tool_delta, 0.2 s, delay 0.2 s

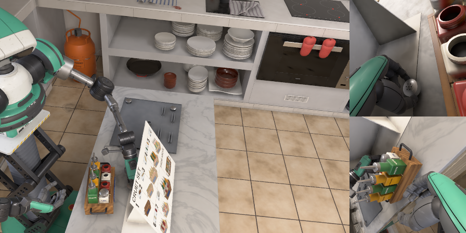R -362 1093 782, 30 7 95, 63 74 -26, 30, tips 15 24 125, 21 70 125, 4 69 125, -12 70 122, -28 72 109. L -89 1214 906, 0 100 1, -44 -1 90, 17, tips 15 -25 124, 16 -70 125, 6 -44 69, -9 -40 61, -21 -40 55. Base. Camera 1232, 6 66 75, 100 -9 0

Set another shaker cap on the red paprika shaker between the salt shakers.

R500500500500500500501t500500500m500500500r500500500l500499500 L501500471500500500485t501487497i501514497m500500496r499499496l500499497 B500500500
